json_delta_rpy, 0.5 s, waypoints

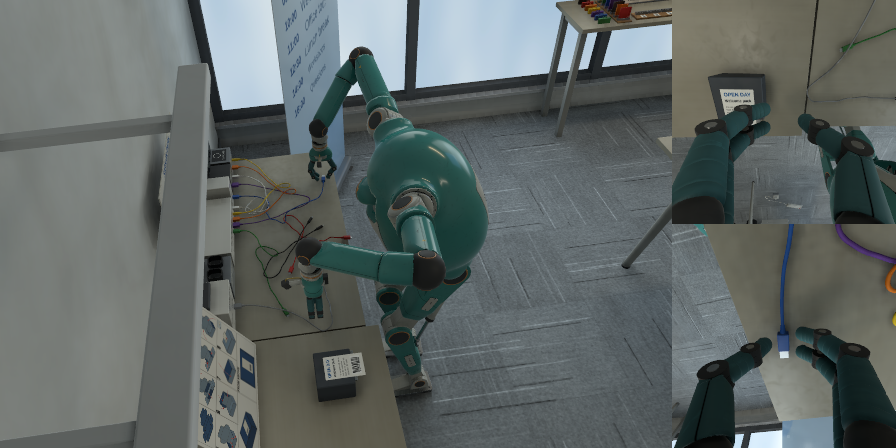R 286 -427 782, -1 -4 -100, 100 -10 0, 26, tips 0 -22 146, 12 21 147, -12 21 147. L 361 404 985, 1 -5 -100, 1 -100 5, 30, tips 0 24 145, 12 -23 146, -12 -23 146. Base. Camera 342 1481 2312, -4 -73 -69, -99 10 -5

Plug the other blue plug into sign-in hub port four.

{"right": {"position": {"x": -1.0, "y": 0.5, "z": -17.3}, "rotation": {"roll": -0.2, "pitch": -0.7, "yaw": -0.2}, "thumb": {"thumb_x": 0.0, "thumb_y": -0.4, "thumb_z": -0.2}, "index": {"index_x": 0.0, "index_y": 0.7, "index_z": -0.3}, "middle": {"middle_x": 0.0, "middle_y": 0.1, "middle_z": 0.0}}, "left": {"position": {"x": 0.0, "y": 0.1, "z": 0.2}, "thumb": {"thumb_x": 0.0, "thumb_y": -0.2, "thumb_z": 0.0}, "index": {"index_x": 0.0, "index_y": -0.1, "index_z": -0.1}, "middle": {"middle_x": 0.0, "middle_y": -0.7, "middle_z": -0.1}}, "base": {"forward": 0.1, "left": -0.2, "turn_left": 0.0}}
